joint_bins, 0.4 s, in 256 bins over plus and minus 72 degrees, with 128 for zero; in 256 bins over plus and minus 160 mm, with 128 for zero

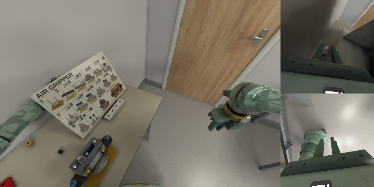R joints 89 75 -102 130 104 -92 83, 338 -321 142, 0 0 -100, 1 -100 0, 23. L joints 31 47 -31 73 -127 32 -15, 622 412 69, 80 -17 -58, -18 -98 4, 26. Torso joints 378. Base. Head 0 48. Camera 131 0 593, 67 0 -74, 0 -100 0

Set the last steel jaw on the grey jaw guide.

128 128 128 128 128 128 128 52 129 127 127 126 129 127 126 61 128 128 128 128 128 128
